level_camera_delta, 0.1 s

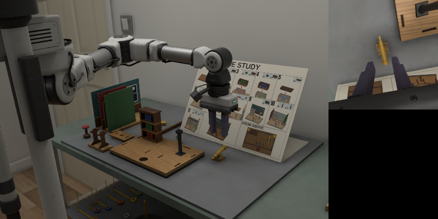R 140 437 1021, -1 100 0, -71 -1 70, 31. Base. Camera 543, -2 33 94, 100 7 0

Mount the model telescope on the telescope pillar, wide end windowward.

R501521500500500499500 B500500500
